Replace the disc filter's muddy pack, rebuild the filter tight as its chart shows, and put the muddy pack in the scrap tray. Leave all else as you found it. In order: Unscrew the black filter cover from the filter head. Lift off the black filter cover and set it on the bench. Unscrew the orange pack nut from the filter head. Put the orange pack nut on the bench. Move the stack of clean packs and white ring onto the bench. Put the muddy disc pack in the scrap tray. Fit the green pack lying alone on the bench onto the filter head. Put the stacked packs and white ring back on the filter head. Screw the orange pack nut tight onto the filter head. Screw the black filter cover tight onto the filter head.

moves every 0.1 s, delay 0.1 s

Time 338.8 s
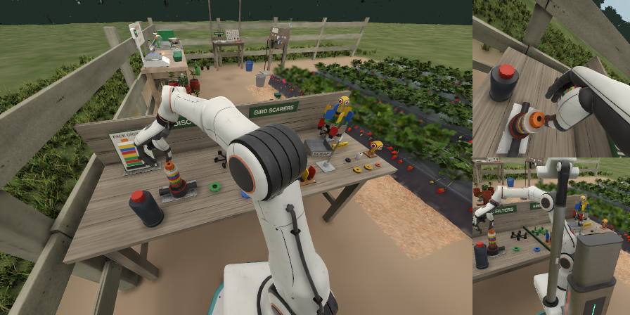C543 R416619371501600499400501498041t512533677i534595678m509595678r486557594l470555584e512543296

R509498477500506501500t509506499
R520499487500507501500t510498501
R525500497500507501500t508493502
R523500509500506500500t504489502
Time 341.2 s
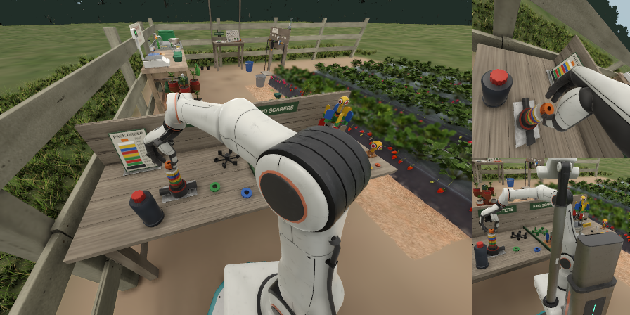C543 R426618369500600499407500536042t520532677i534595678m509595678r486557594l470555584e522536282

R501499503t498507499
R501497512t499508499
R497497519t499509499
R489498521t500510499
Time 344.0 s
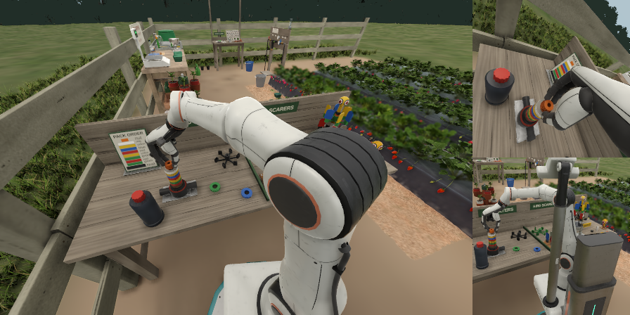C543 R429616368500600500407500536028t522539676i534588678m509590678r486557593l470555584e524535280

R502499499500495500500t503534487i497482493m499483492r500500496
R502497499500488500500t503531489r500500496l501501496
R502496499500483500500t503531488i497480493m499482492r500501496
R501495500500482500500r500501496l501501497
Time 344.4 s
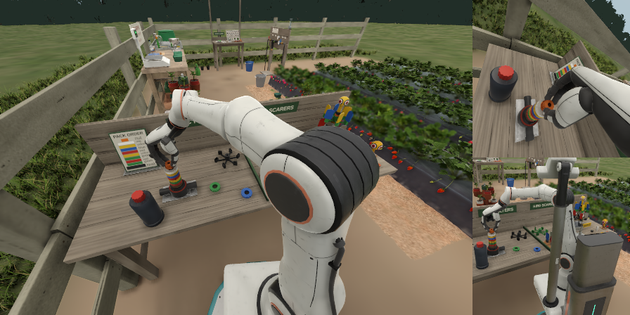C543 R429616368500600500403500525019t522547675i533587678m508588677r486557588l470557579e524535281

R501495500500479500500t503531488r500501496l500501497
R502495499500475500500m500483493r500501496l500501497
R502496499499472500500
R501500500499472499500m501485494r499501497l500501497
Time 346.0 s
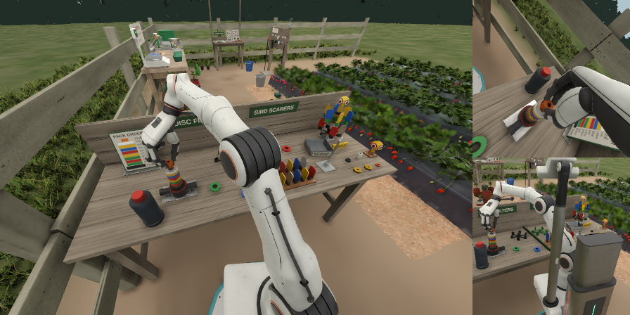C543 R429614368500600500427500431018t522547675i535586678m509586677r485560580l469559573e507552309

R507470494500509500500
R513480489501510500500t504532488i495481493r500501499
R519496484501511500500
R524513479500511501500
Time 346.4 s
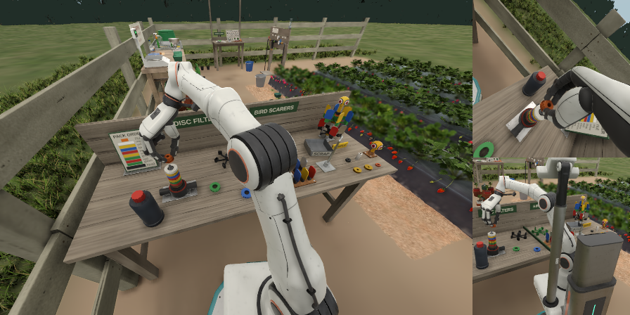C543 R433604365501600500418501443018t522547675i535586678m509586677r486561579l469559573e511547303

R526526477500510501500
R526536477500510500500
R525539478500510500500
R525542478500510500500
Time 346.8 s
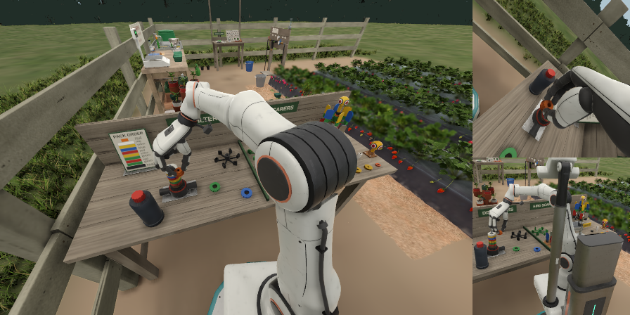C543 R443617356500600500410500457018t522547675i534586678m509586677r486561579l469559572e522537288

R524543479500510500500
R522545482500510500500
R520548484500510500500
R516549486500510500500
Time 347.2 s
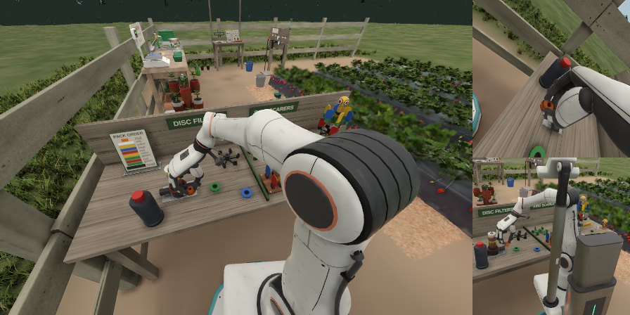C543 R453637348500600500404500472018t522547675i534586678m509586677r486561579l469559572e529534278

R513549489500510500500
R509543493500510500500
R505535496501510500500t505532487
R502522499501507500500
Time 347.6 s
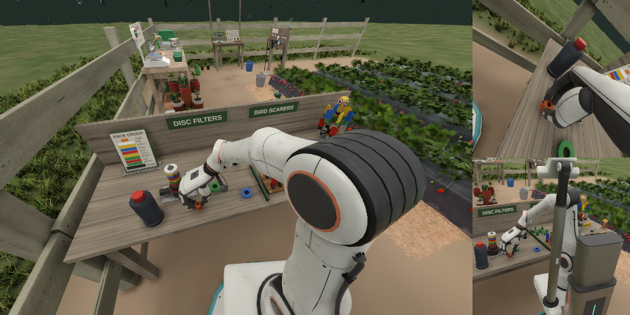C543 R458657344500600499401500487018t522547675i534586678m509586677r486561579l469559572e530534278

R501512499501504500500
R500504500
hold
R501502500500499500500
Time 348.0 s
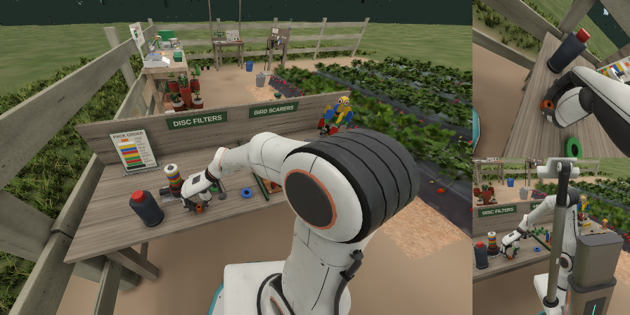C543 R458661344500600500400500493018t523547675i534586678m509586677r486561579l469559572e529534279

hold
hold
Rt502526491i497483494m500488495
R500501499t501510497i499494498m500495498
Rt500499500i500501500m500501500
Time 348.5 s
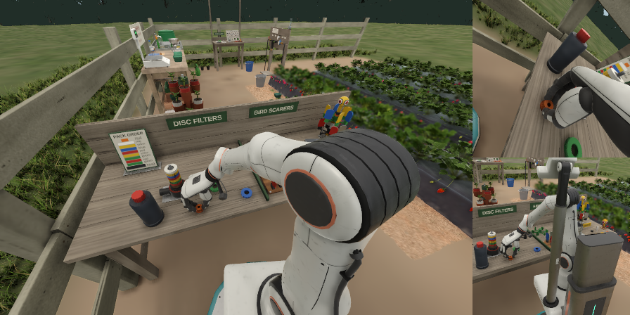C543 R458661344500600500400500492018t523546675i535586678m509586677r486561579l469559572e529534279

R501500499t500499500
R501499500t500499500i499502500m500502500
R501497500t500498500i499502500m500503500
R500490500t500495500i499506500m500506500r500499501l500499501
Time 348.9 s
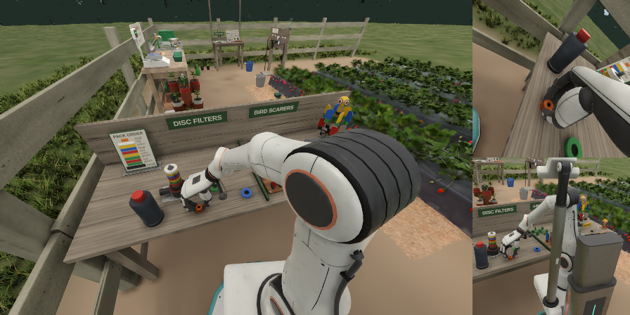C543 R458661344500600500400500492023t523544675i535589678m509588677r486561579l469559572e529534278

R500480499t499487501i499513500m500514501r500498506l501497504
R501464499499500501500t499484501i500517500m500517501r500498505l501497508
R501451500t499484501i500515500m500516501r500498509l500499506
R500444501l500499503
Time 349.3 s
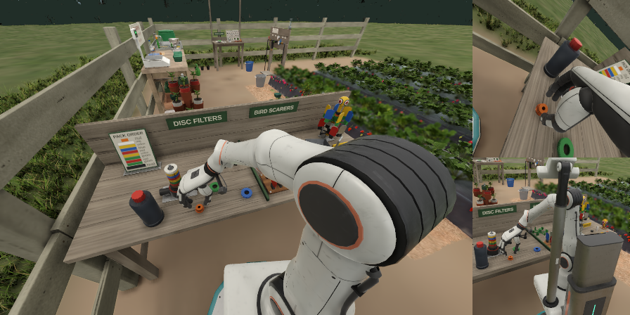C543 R458650344499600500400499492053t522530676i534604678m509604678r486559585l469556578e532533274

R498443502t499495500r500500505l501500502
R491446508r500500503l501500502
R483450515r500500503l501500502
R476455522498500500500l500500503
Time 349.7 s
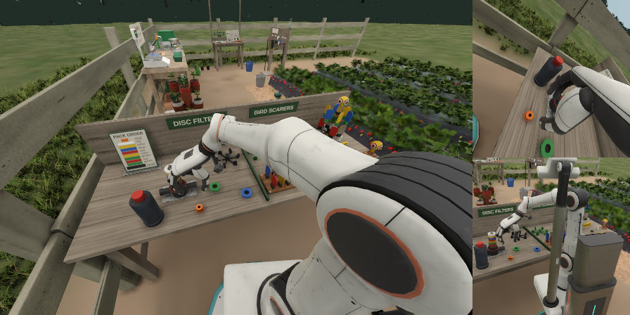C543 R456629345499600500400499492066t522523676i534610678m509610678r486558591l469556581e535532267

R471460526r500500502
R468463528l501500502
R467465528
R469470527
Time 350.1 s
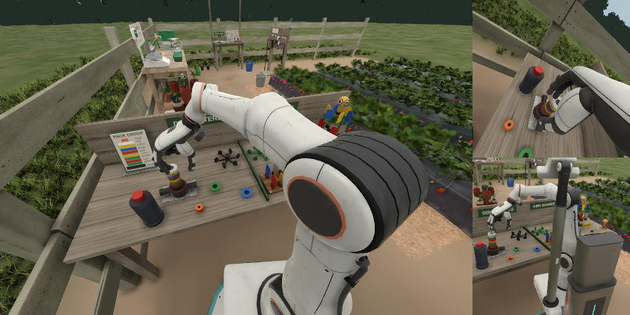C543 R442609358500600498400500492066t521523676i534610678m509610678r486558594l470556584e529534277

R472478525
R478495520500500502500
R485513514500501502500
R493530508500506501500
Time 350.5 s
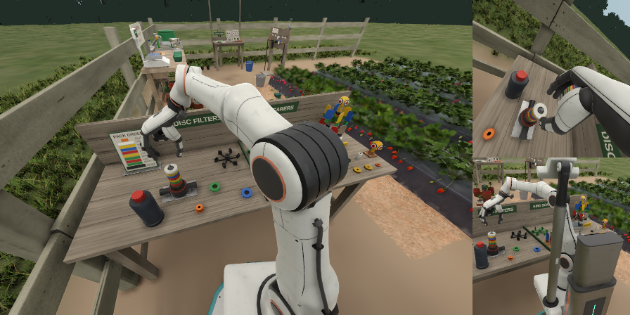C543 R431604367499600497400499492066t521523676i534610678m509610678r486558594l470556584e521538289

R498542502500512501500
R501551499501516502500
R502555499501518502500
R502553499501519501500
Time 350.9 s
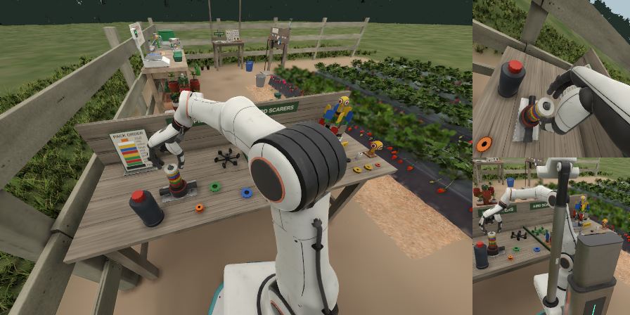C543 R429623369498600496401499511066t521523676i534610678m509610678r486558594l470556584e520538289

R502549499501519501500
R502535498501514501500
R502522498501508501500
R502509499502504501500
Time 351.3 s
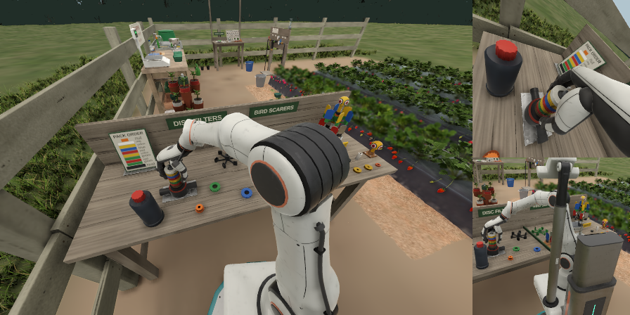C543 R429642369497600496406498534066t521523676i534610678m509610678r486558594l470556584e520538287

hold
R501499499
hold
hold
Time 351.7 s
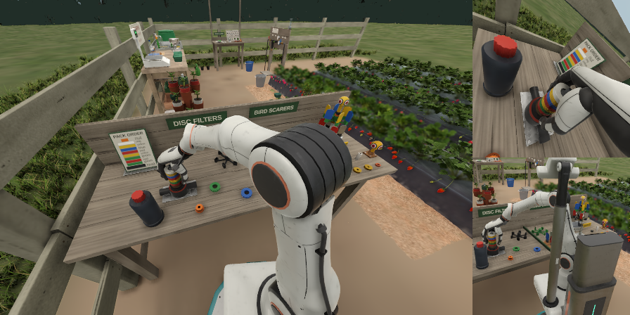C543 R429643369496600498407497536066t521523676i534610678m509610678r486558594l470556584e520537287

hold
Rt500505500i500495500m500495500
hold
Rt500505500i500495500m500495500
Rt500504500i500495500m500495500
Rt500503500i500495500m500495500
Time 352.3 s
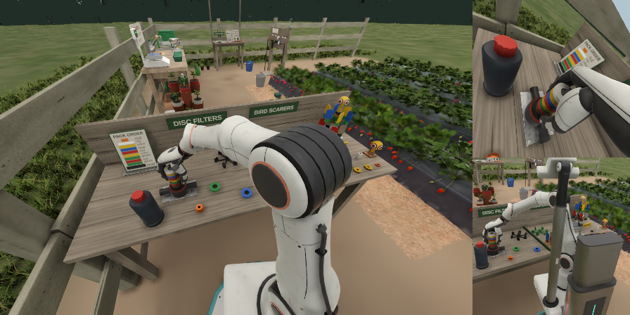C543 R429643369496600498407497536057t521527676i534605678m509605678r486558594l470556584e520537286

Rt500503500i500495500m500495500
Rt500504500i500499500m500495500
Ri500501500m500495500
Rt500505499i499496499m500497499
Rt501516497i499489498m500493497r500500496l500500497
Rt502527494i498485497m500487495
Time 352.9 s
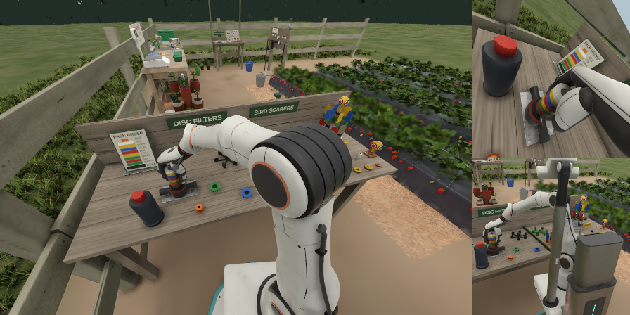C543 R429643369496600498407497536048t522531677i534602678m509599679r486558594l470556584e520537286

Rt502529493i498485497m500486495r500500496l501501496
Rt502530492i498484496m500485495r500500496l501501496
Rr500500496
Ri498483496r500501496l500501497
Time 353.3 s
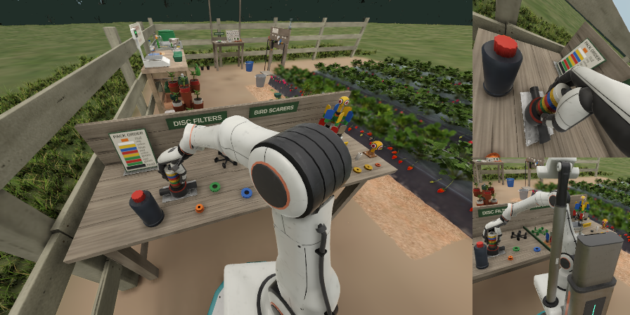C543 R429643369496600498407497536045t521533676i534600678m509598678r486558589l470557580e520537287

Rr500501496l500501497
hold
R501495499t503529492r499501496l500501497
R501489499
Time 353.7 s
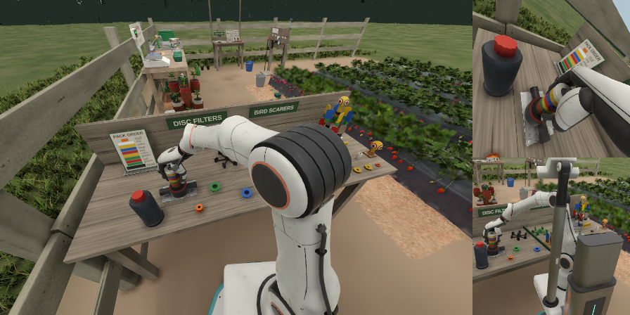C543 R429643369496600498407497536045t521533676i534600678m509598678r486558584l470558576e520537287

R501481499500499500500r499501497l500501497
R501475499
R501471499500499500500r500502498
R501469499500498500500
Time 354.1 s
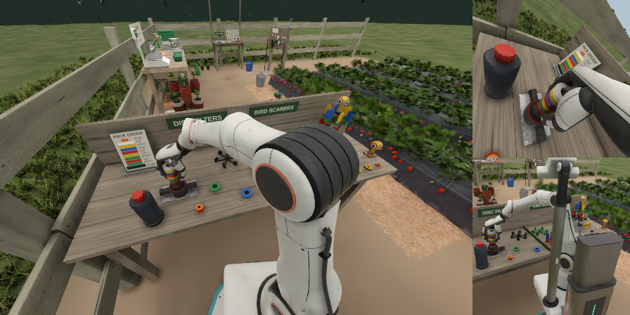C543 R429637369496600498406497535045t521533676i534600678m509598678r485559581l469559573e522537285

R501469499
R501470499499499500500
R501468499499499500500
R502466500500498500500
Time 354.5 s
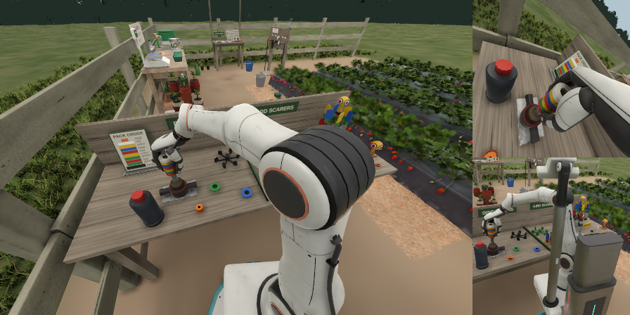C543 R429624369496600498406497533045t521533676i534600678m509598678r486561580l469559572e523536282

R502465502500498500500
R501467505
R501477510500499500500
R502491516500498500500t504529492
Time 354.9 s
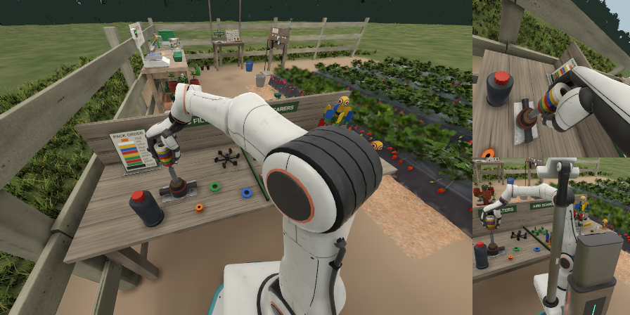C543 R429610370496600497405497531045t521533676i534600678m509598678r486561580l469559572e524535282

R503507521
R503518525499499500500
R503526526500499500500
R503532525501498500500
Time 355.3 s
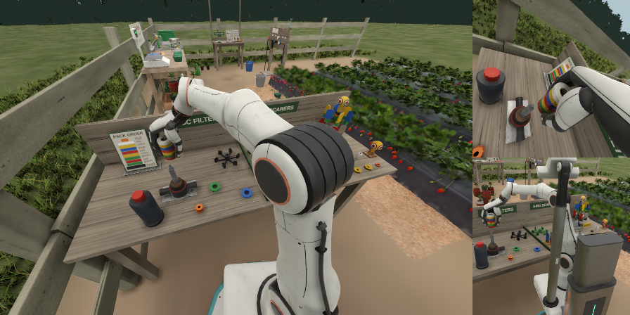C543 R430611379497600497404498529045t522533676i534600678m509598678r486561580l469559572e521538289

R503534523
R503535523500499501500
R502536522500499501500
R503536520501499500500
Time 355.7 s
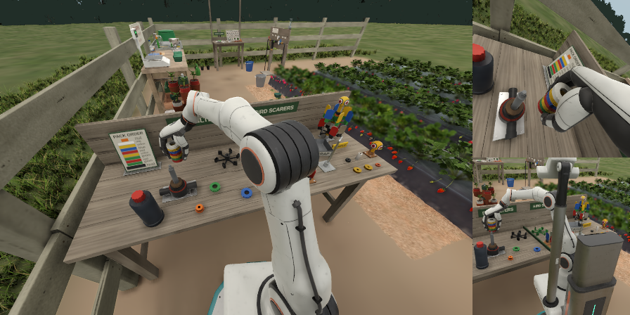C543 R430627390497600496404498527045t522533676i534600678m509598678r486561580l469559572e516543300

R503537519501499500500
R502538517501499501500
R502540514501499501500
R502539511501499500500
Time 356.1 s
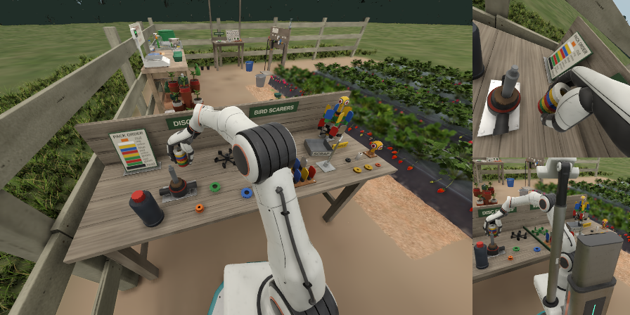C543 R431641397497600496403498525045t522533676i534600678m509598678r486561580l469559572e513550310

R502535507501499500500
R501527503501498501500
R501518501
R501510500
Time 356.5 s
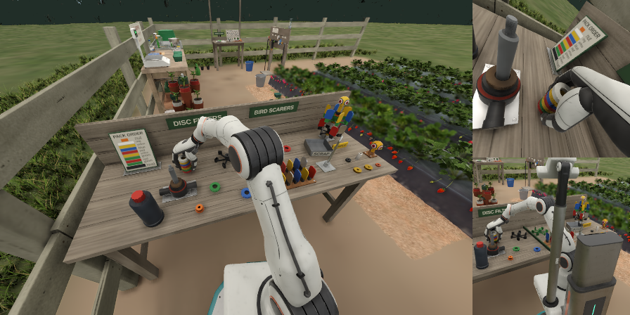C543 R431658402497600496403498523045t522533676i534600678m509598678r486561580l469559572e510556316

R501505500
hold
R501499499
hold
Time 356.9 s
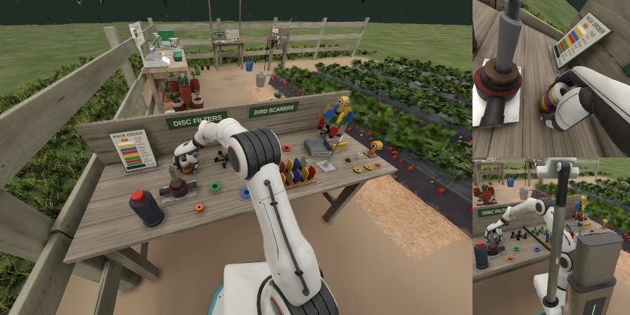C543 R431663402497600497402497522045t522533676i534600678m509598678r486561580l469559572e510557317

hold
hold
R501500499
R501502499
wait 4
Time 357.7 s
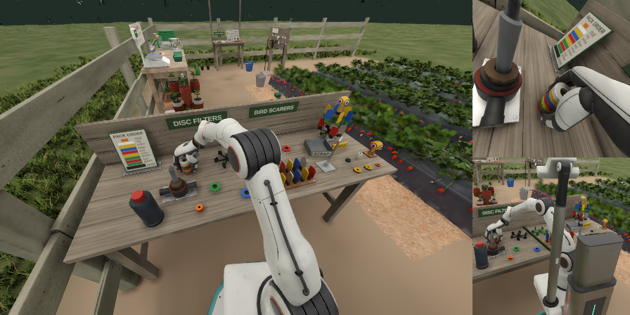C543 R431663402497600497402498522044t522533676i534600678m509598678r486561580l469559572e510557318

hold
Rt501515497i499492498m500493498
Rt500501500i500500501m500499500
Rt500499500i500501500m500501500
Rt500498500i500501500m500501500
Rt500498500i500502500m500502500
Rt500497500i500502500m500502500
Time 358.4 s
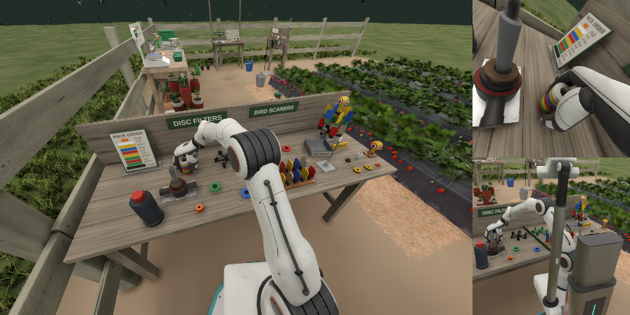C543 R431663402497600497403498522048t522532676i535602678m509600678r486561580l469559572e510558317

Rt500491500i499507499m500509499r500500504l501498504
R501501499t499490500i499507499m500509499r500498505l500498505
Rt499489501i499504500m500506500r500497510l501498508
Rt499491501m500501500l501498506
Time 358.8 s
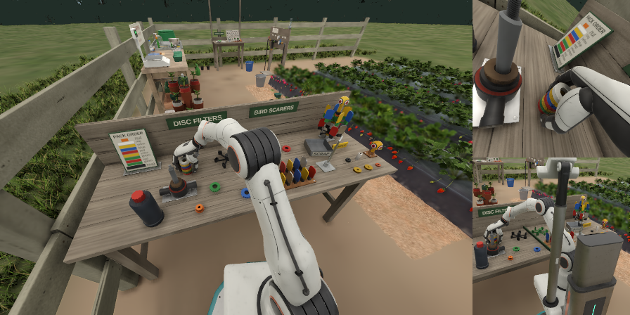C543 R431663402497600497403498522059t522527676i534608678m509608677r486560583l469557575e510558317

Ri500498500r500500505l500500504
Rm500499500r500500503l500500502
R502500499i500499500r500500503l501500503
Rl501500502
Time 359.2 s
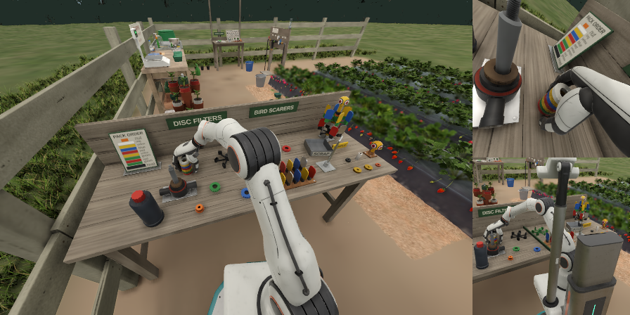C543 R431663402497600497403498522065t521522676i534608678m509609678r486558591l469556582e510558317

Rt499498501r500499502l501500502
R501499499l500500501
R501495499t499500501
R501487499501500500500
R501472499501501500500t500504499
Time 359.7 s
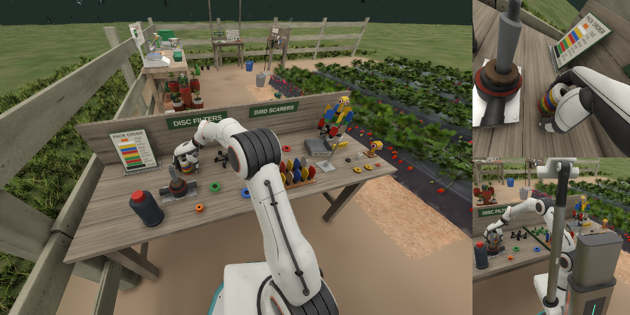C543 R431662402497600496402498522067t521520677i534608678m509609678r486557594l469556584e510557317

R501456499501502500500t501504499
R501447499501503500500
R500443498
R500445493500502500500
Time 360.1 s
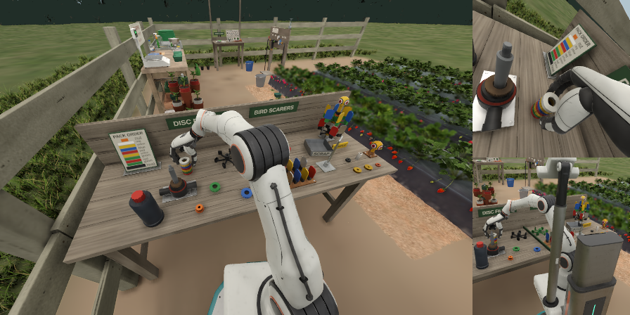C543 R431646402497600498403497525063t521524677i534608678m509609678r486557594l469556584e512552312

R500447486500503500500
R499455474500503500500
R498469461500502500500
R497486451500502499500
